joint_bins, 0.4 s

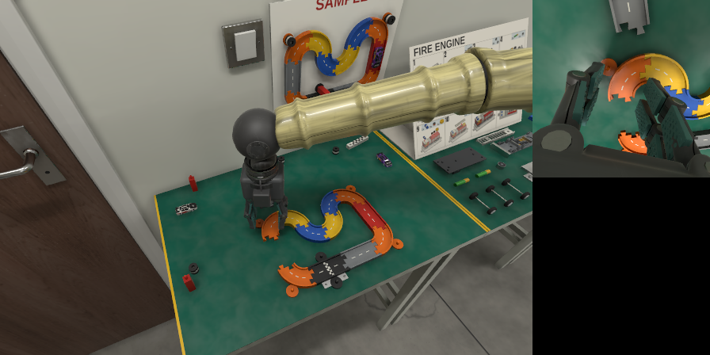R joints 113 20 73 106 -71 -77 -86, 646 82 53, 0 -2 -100, -24 -97 2, 51. Torso joints 449. Base. Camera 260 127 583, 69 -9 -72, -18 -98 -5

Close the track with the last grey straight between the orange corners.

113 122 134 86 124 118 16 117 129 128 128 128
